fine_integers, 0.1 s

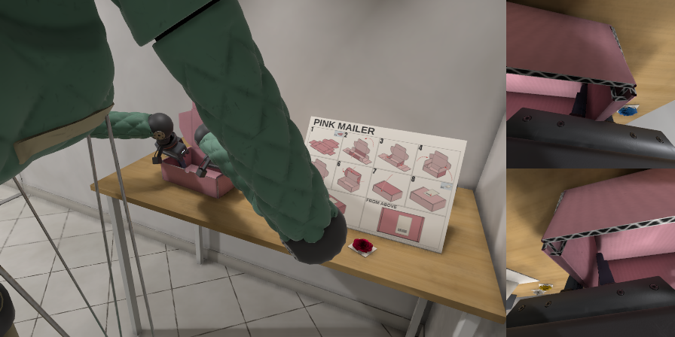R 650 -73 34, 50 -10 -86, 7 99 -8, 22. L 670 158 22, 48 3 -87, 11 99 9, 14. Base. Camera -229 -554 562, 82 37 -44, 43 -90 3
65036,-7334,3437,661,26094,-1238,2250,66979,15783,2198,1701,26318,845,1393,0,0,0

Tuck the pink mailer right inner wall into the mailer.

64986,-7867,2176,694,26181,-1615,1382,67063,15917,1660,1678,26089,992,1214,-2,-11,-2
